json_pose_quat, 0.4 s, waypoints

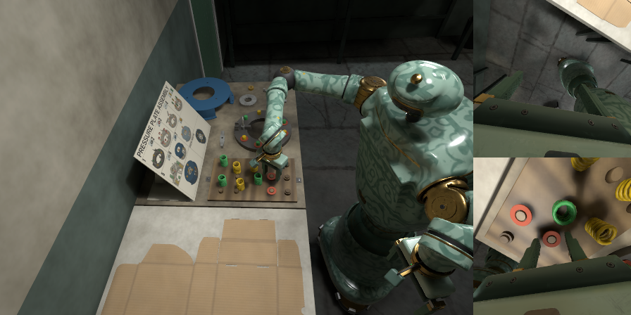R 479 -129 24, 0 0 -100, 68 -74 0, 49. L 284 378 220, 0 0 -100, 0 -100 0, 110. Base. Camera 633 543 925, -3 -66 -75, -99 14 -8
{"right": {"position": [0.479, -0.129, 0.024], "rotation": [0.000, -0.932, -0.362, -0.003], "gripper": 0.049}, "left": {"position": [0.284, 0.378, 0.220], "rotation": [0.000, -1.000, 0.000, 0.000], "gripper": 0.110}, "base": [0.000, 0.000, 0.000]}

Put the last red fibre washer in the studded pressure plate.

{"right": {"position": [0.478, -0.129, 0.021]}, "left": {"position": [0.284, 0.379, 0.221]}}
